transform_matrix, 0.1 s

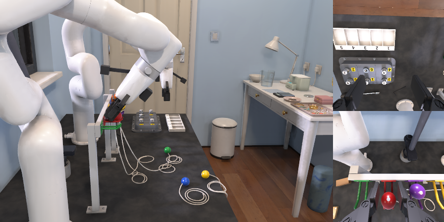R 223 -155 296, -63 3 -78, 5 100 0, 38. L 465 440 186, 3 -3 -100, -3 -100 3, 89. Camera 264 -987 547, 14 95 -29, 99 -14 2
right matrix: -0.777 0.052 -0.627 0.223 0.040 0.999 0.034 -0.155 0.628 0.002 -0.778 0.296; gripper: 0.038
left matrix: 0.999 -0.033 0.025 0.465 -0.032 -0.999 -0.026 0.440 0.026 0.025 -0.999 0.186; gripper: 0.089

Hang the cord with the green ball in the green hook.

right matrix: -0.777 0.057 -0.627 0.227 0.043 0.998 0.037 -0.156 0.628 0.002 -0.778 0.314
left matrix: 0.994 -0.092 0.054 0.461 -0.090 -0.995 -0.030 0.422 0.057 0.025 -0.998 0.181; gripper: 0.056
